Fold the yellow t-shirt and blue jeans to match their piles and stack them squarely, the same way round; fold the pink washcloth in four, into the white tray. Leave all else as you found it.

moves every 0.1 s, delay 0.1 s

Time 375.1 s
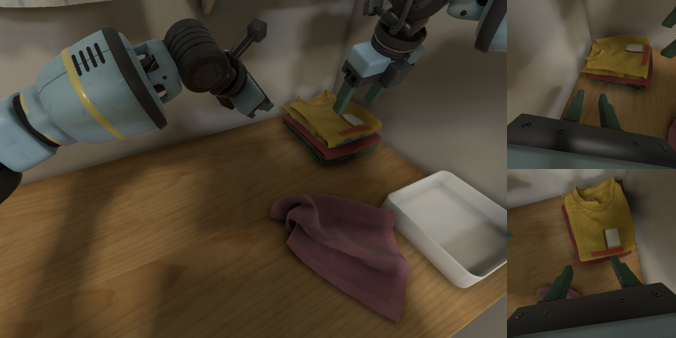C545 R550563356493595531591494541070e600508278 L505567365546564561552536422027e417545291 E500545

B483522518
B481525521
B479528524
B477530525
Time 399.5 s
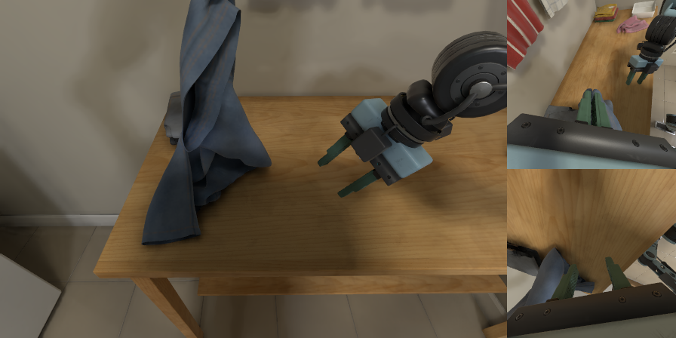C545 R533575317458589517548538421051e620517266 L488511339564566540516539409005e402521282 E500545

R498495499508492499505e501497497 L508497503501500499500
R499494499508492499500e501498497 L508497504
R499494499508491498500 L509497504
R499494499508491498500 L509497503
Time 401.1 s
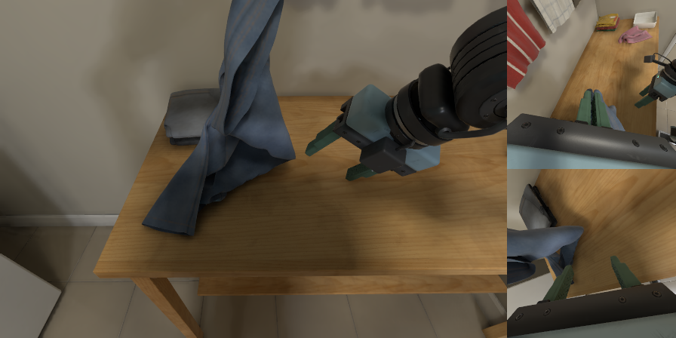C545 R529565316464583542586547481069e620515265 L503506345566563541517541410005e416517286 E500545

R496494501509492493504e496500504 L508497503
R496494501509492494500 L507497503501500499500
R496495501509492494500 L508497503e506495500
R496495500509493494500 L508497503
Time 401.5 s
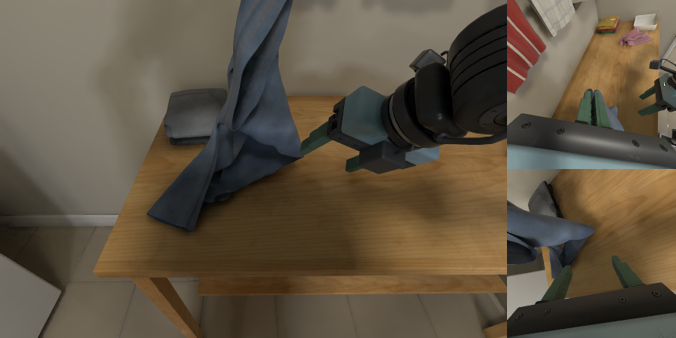C545 R527562317466581549592540498073e619515266 L507505346566562541517541410005e419516287 E500545

R495495500508493494504e496500504 L507496503
R495494501508493494500 L507497503
R496495502508493494500 L508497503501500499500
R496496501508493495500 L507498503
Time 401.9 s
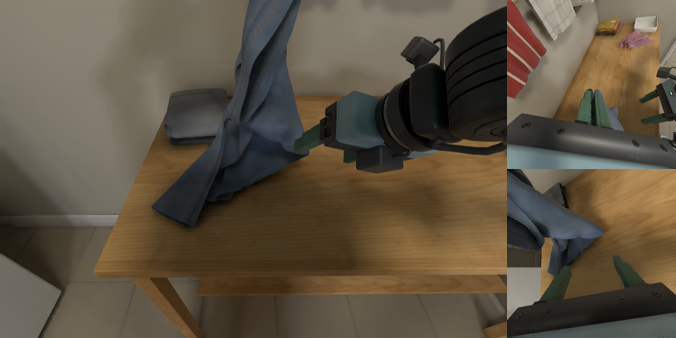C545 R525560317468577555594530513077e617514267 L510504348566562541517541411005e423514287 E500545

R496496500507494495503 L506497502
R496495501507494495500e497501503 L506497502
R495495502508493495503e498507505 L506497503500500499500
R494494502509492493500e497504505 L509497504
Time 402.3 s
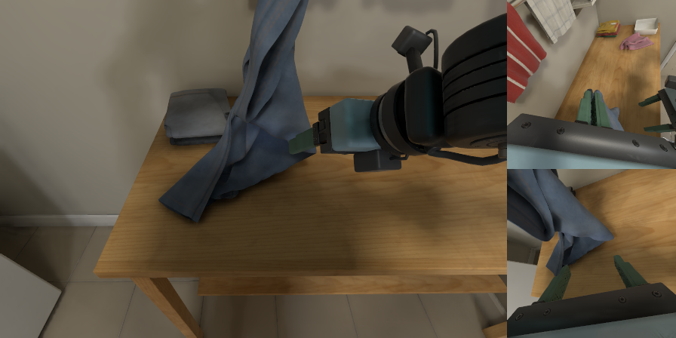C545 R523558317468573561595521525080e616513268 L513503349567561542518542411005e426513287 E500545

R493493502511491492500 L510497504501499499500
R493493501511491492500 L510496503
R494494501509492493500 L508496503501500499500
R497496501505495496500 L505497502
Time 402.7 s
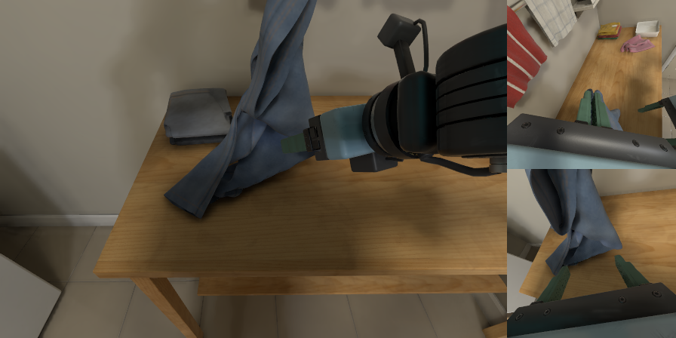C545 R521555318468566567592505539083e614514270 L517502351567561542519542411005e430512287 E500545

R499498501502498499503
hold
hold
hold
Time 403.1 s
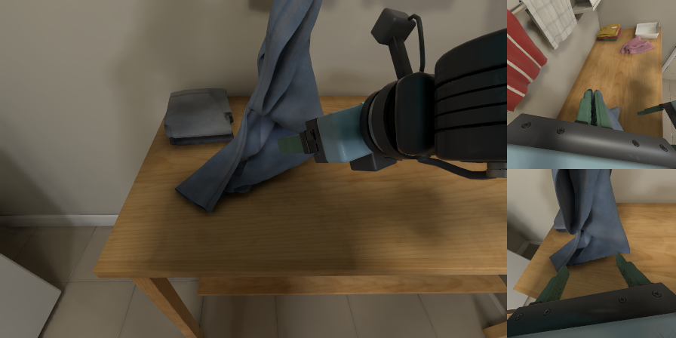C545 R520554318467564569590500544086e614513270 L518501351568560542519542411005e432512287 E500545

hold
hold
hold
hold
